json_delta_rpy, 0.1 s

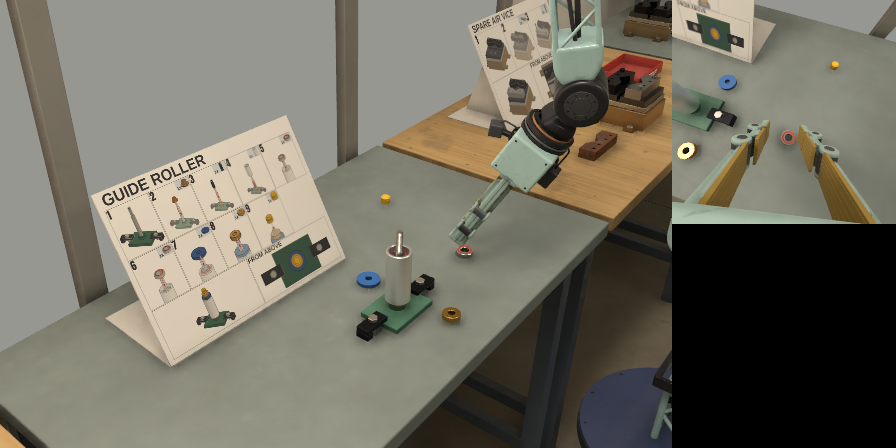R 460 -396 77, 10 -48 -87, -98 -18 -1, 55. Camera 1548 197 816, -65 -56 -52, -64 77 -1

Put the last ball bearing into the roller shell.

{"arm": {"position": {"x": -2.6, "y": 0.3, "z": -1.4}, "rotation": {"roll": 0.2, "pitch": 0.1, "yaw": -0.3}}}
